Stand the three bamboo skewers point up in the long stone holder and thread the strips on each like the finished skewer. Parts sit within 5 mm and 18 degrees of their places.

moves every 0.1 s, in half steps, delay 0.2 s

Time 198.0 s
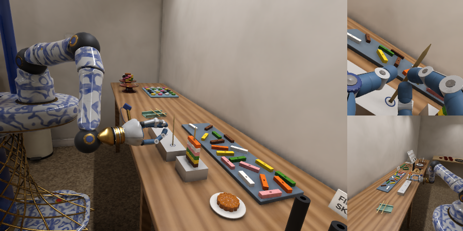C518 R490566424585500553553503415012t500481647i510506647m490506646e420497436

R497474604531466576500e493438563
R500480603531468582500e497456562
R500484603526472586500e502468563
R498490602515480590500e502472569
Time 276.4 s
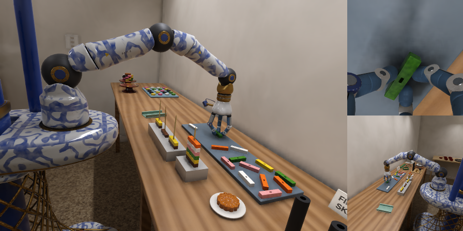C518 R555586468500600500595500531019t500481646i515509646m486509646e485491440

R425424504499498503500
R413424504
R406424504
R405424506
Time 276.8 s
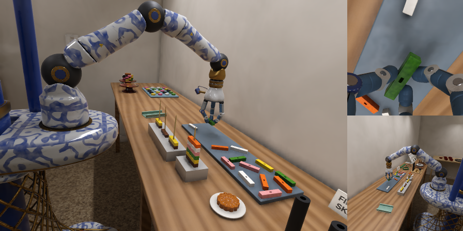C518 R540570469500600500595500531019t500482647i515509646m486509646e473472439

R403428507499498504500
R401434505
R396446505
R391460507
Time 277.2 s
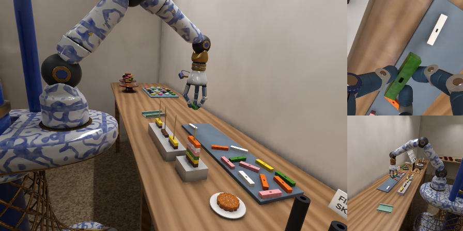C518 R520555470499600500595501532019t500482647i514509646m486509646e455456435

R394478505497500505500
R404492504497498505500
R430498504
R453500503
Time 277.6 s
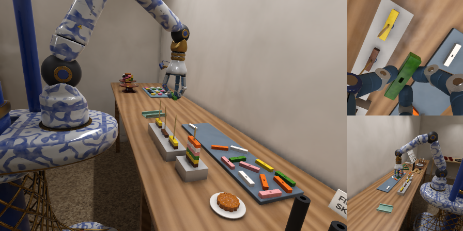C518 R497549471498600499594502533019t500482647i514509646m486509646e440447430

R477500501
R494500500
hold
hold
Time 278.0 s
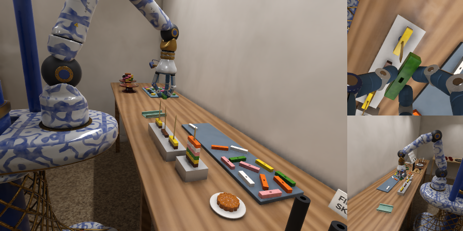C518 R491549471497600499594503533019t500482647i514509646m486509646e436445429

R491500505
R484502509498500501500
R487506506
R495512504m503498499
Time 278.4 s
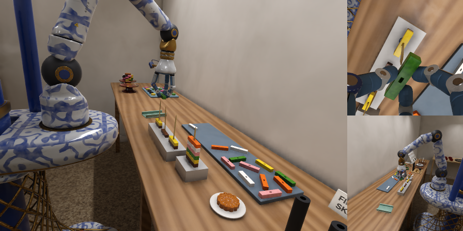C518 R489549472497600498594503533019t500482647i514509646m486509646e436445429

R500514500
R500514500
R500516500
R500524500
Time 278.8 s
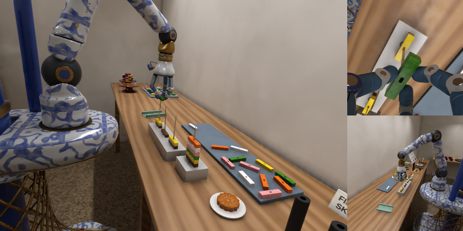C518 R488553472497600498594504533018t500482647i515509646m487509646e437446430

R499544498
R499562498
R497574499
R497576499
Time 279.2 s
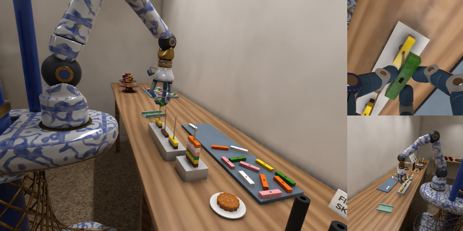C518 R488562472496600498594504533018t500482647i515509646m487509646e441448433

R497562499
R499542498m502496499
R499520498
hold
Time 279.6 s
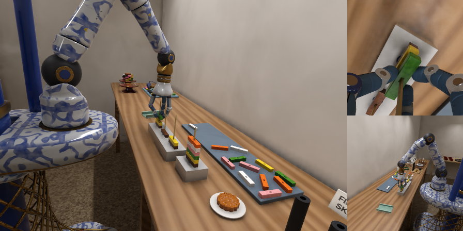C518 R488575472496600498594504533018t500482647i515509646m487509646e447452438

R500500500
Ri498498499m502498498
Rt500503499
Rt500501500i499499500m501499500
R500500500t500499500i501500500m499500501
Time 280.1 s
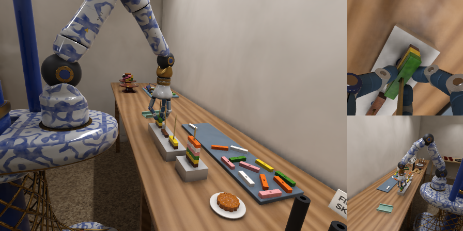C518 R488576472497600498594504533018t500482647i514509646m487509646e448452438

R500502500t500499500i501501500
Rt500498500i502501500m498501500
R500498500t500498500i503501500m497501500
R500490500t500495499i506503500m493504499
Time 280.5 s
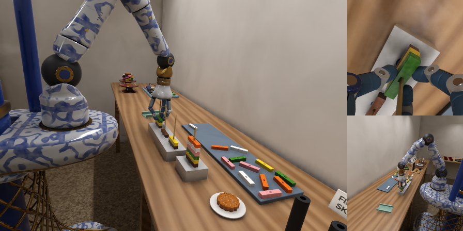C518 R488576472497600498594504533021t500480647i515510646m486509647e448453438

R500472500i505502500
R500452500500504500500m495502500
R499420498500516500500t500499500
R499392498500530500500
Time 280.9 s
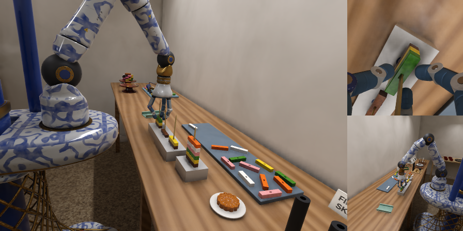C518 R488570472497600498595504532033t500475646i521512646m479513646e445450436

R503376497500542500500
R513378489500548500500
R545418464500550500500
R579464438500552500500
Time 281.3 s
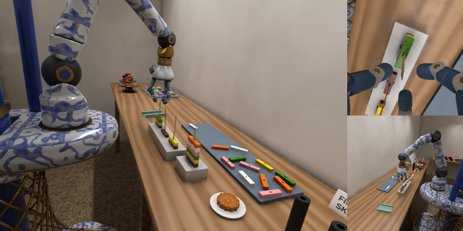C518 R489546471497600500600503504033t500475646i521512646m478513647e433444428

R599502423498550501500
R600526419497546499500
R598542419499544498500
R596552422499544498500
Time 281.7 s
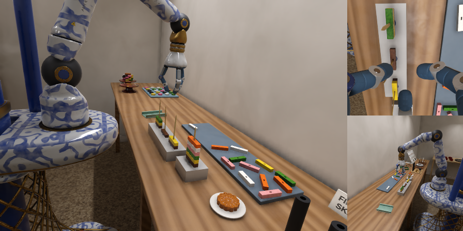C518 R506542458497600501596503472033t500475646i521512646m478513647e441447428

R595560424499544496500
R594564427497544497500
R592566428497544497500
R594568427499544496500
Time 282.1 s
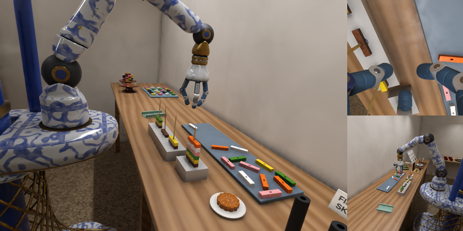C518 R526554442498600501582503442033t500475646i521512646m478513647e458456429

R591566426499544496500
R590564428499544496500
R587562431499542496500
R581558438499538496500
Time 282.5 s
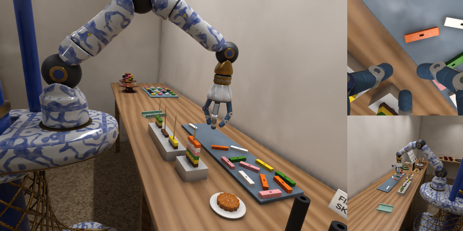C518 R546568426498600500558501419033t500475646i521512646m478513647e476471426

R562546452499528496500
R540530468499518496500
R518514486499510498500
hold
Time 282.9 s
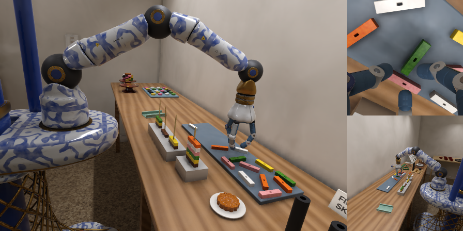C518 R561579414499600500537500407033t500475646i521512646m478513647e487486422

hold
hold
R502512499
R502526499
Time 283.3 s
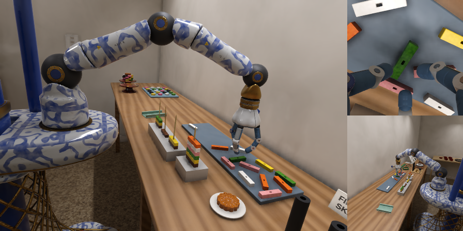C518 R562580413499600500534500406033t500475646i521512646m478513647e487487421

R502536499
R500536500
R500530500
R500524500
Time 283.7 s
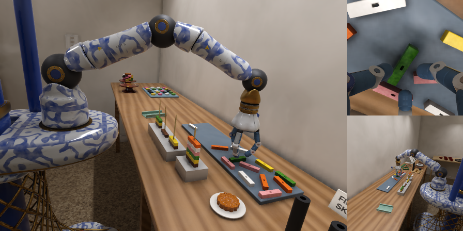C518 R563586413499600500534500406033t500475646i521512646m478513647e489491421

R500514500
hold
hold
hold
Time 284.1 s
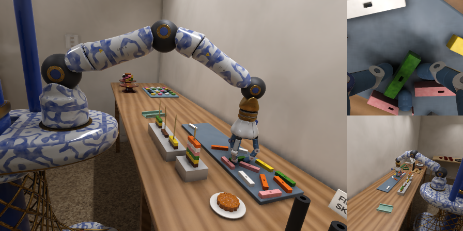C518 R563590413500600500534500406033t500475646i521512646m479513647e490492421

Rt500502500i499499500m502498500
Rt500505500i497498500m504497500
hold
Rt500505500i497498500m505498500
Rt500504500i497498500m504498500
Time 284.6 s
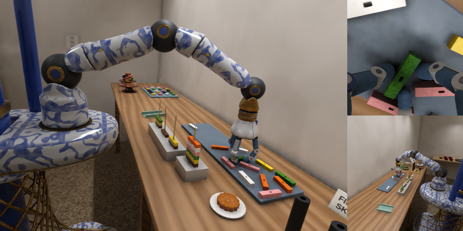C518 R563590413500600500534500406026t500479646i519511646m482510647e490492421

Rt500501500i499499500m501500500
Rt500502499i497498499m504498498
hold
R500496500t500504499i496498499m504497498
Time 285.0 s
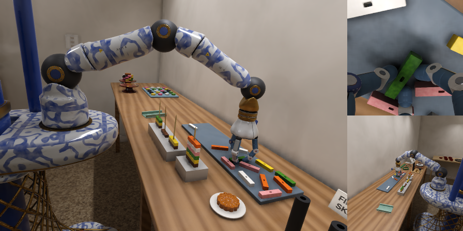C518 R563590413500600500534500406022t500481647i517510646m485510646e490492421

R499478498t500504499i497498499
R494456500500494500500
R468436506500472500500
R441422513503448501500
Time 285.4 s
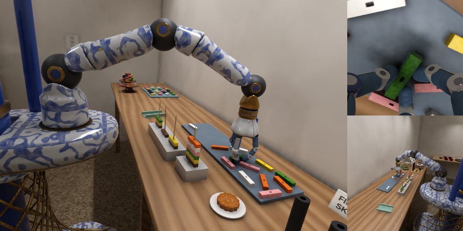C518 R562584413500600500538500408019t500482647i515509646m486509646e488489421

R421414516503432501500
R411412519501422502500
R408412520501418504500
R405416519502416506500
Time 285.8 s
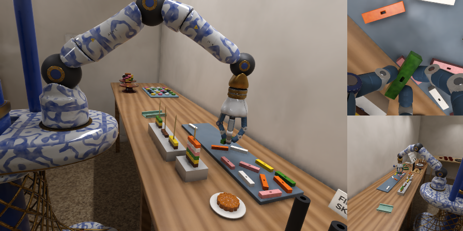C518 R547568416500600501574500433019t500482647i515509646m486509646e474468421

R399428519501414504500
R391440521499414504500
R390460524499420504500
R397480521500426506500
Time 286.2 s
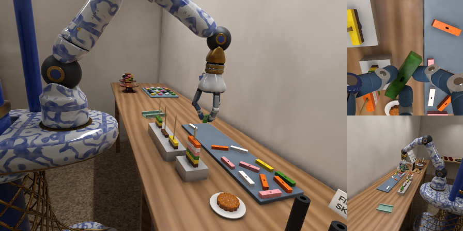C518 R526552420499600500599501489019t500482647i515509646m486509646e454451418

R421492516499444504500
R449498511501464504500
R475502506501482504500
R492502501
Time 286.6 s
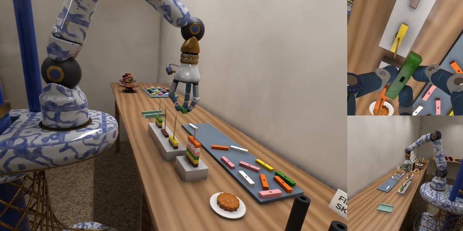C518 R508549424498600499595502531019t500482647i515509646m486509646e440445416

hold
hold
R508500497
R515500493
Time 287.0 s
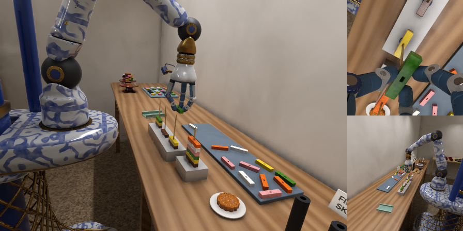C518 R507549424497600499594503533019t500482647i515509646m486509646e439445416

R511500494
hold
R500498500
hold
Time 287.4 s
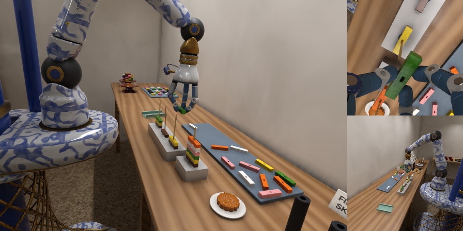C518 R509549423496600499594504533019t500482647i515509646m486509646e441445416

R500500500
R491502503
R481502506
R485506505
R492510503
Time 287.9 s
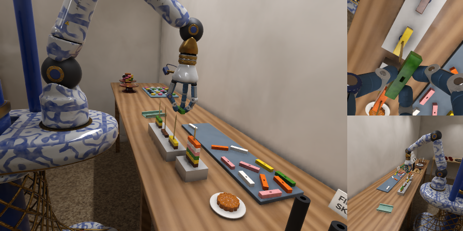C518 R507550423497600499594504533019t500482647i515509646m486509646e440445416

R498512501501500502500
R497512499
R497516499
R498524501
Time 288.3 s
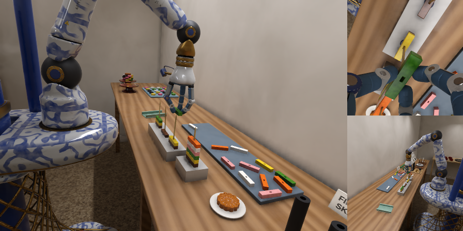C518 R506552424496600499594504533019t500482647i515509646m486509646e440445416

R501542502
R499562503
R496576501
R496578501i499497499
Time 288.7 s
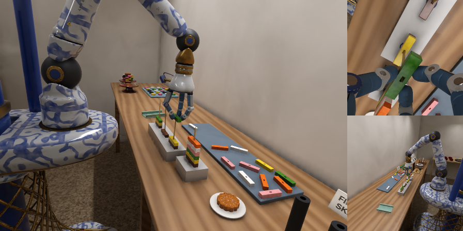C518 R506561424496600499594504533019t500482647i515509646m486509646e445447417

R498564501
R498544501
R498522501i498499499
R500506500
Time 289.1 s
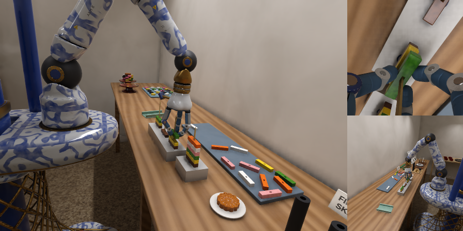C518 R505575424495600499594505533019t500481647i516509646m486509646e454452418

hold
hold
R500500500t500502499m501499499
R500502500t500501500i501500500m500500501
Rt500499500m499501500
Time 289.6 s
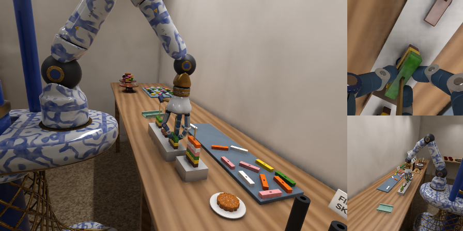C518 R505576424496600499594504533019t500481647i515509646m486509646e455452418

R500502500t500498500i502501500m498501500
R500498500t500497500i502501500
R500490500t500497500i503502500m497501500
R499476498t500496499i504502500m495502500
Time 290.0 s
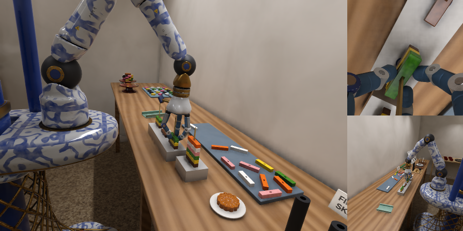C518 R505576424496600499594504533023t500479647i517510646m484510646e455452418

R499458498t500497500i504502501
R500430500t500498500m496502501
R500406500
R504392499501500497500
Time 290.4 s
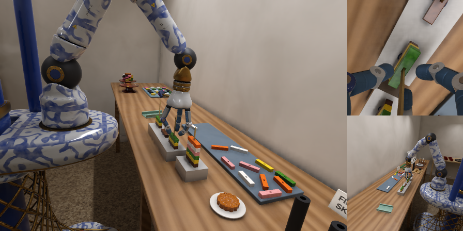C518 R505567424496600499594504533032t500475647i521512646m480512646e448449417

R515390495m499500500
R549418484
R587458469500500500500
R608498462
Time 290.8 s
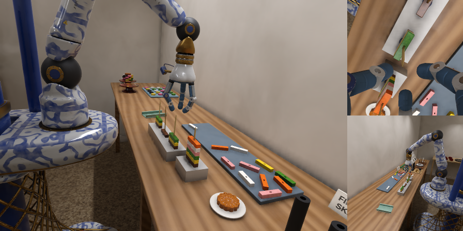C518 R510545422498600500594502533033t500475647i521513647m479513647e440445416

R609528460499500498500
R600556465
R589576469
R577592472499500496500
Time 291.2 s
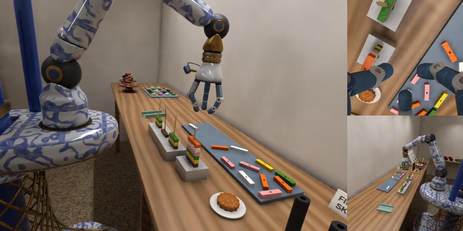C518 R532550415497600500594502533033t500475647i521513647m478513647e459454415

R568598476
R558596479501500496500
R551586481
R540566487
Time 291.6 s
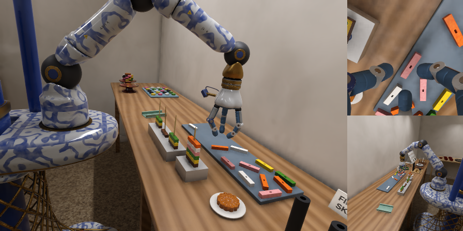C518 R547570410498600500594502533033t500475647i521513647m478513647e476469412

R527544491
R513522496
hold
hold
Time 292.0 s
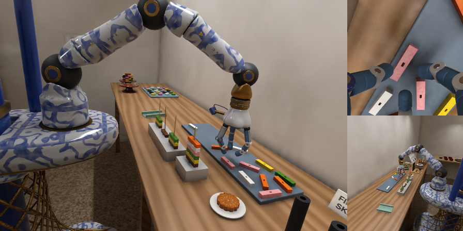C518 R553580408499600500594501533033t500475647i521513647m478513647e482478411

R500500500499500498500
hold
hold
R500512500
